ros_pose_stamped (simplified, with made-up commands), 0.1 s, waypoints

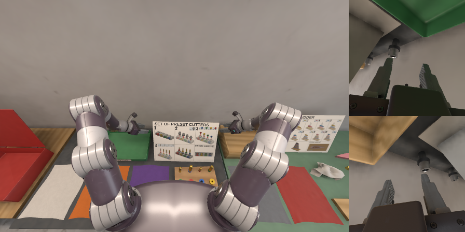R 518 -353 157, 44 47 -76, -74 67 0, 50. L 515 212 152, 39 -57 -72, 82 57 0, 50. Base. Head 0 48. Camera 28 -1 838, 67 0 -75, 0 -100 0
right_pose: {position: {x: 0.5179, y: -0.3528, z: 0.1572}, orientation: {x: -0.380, y: 0.859, z: 0.137, w: 0.315}}
right_gripper: {position: 0.0495}
left_pose: {position: {x: 0.5146, y: 0.2118, z: 0.1524}, orientation: {x: 0.431, y: 0.820, z: -0.175, w: 0.332}}
left_gripper: {position: 0.0495}
base: {forward: 0.0000, left: 0.0000, turn_left: 0.000}
head: {pan: -0.001, tilt: 0.837}

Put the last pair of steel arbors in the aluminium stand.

right_pose: {position: {x: 0.5163, y: -0.3525, z: 0.1580}, orientation: {x: -0.387, y: 0.856, z: 0.135, w: 0.315}}
left_pose: {position: {x: 0.5130, y: 0.2119, z: 0.1534}, orientation: {x: 0.431, y: 0.820, z: -0.175, w: 0.333}}
base: {forward: 0.0111, left: 0.0002, turn_left: 0.000}
head: {pan: 0.009, tilt: 0.835}
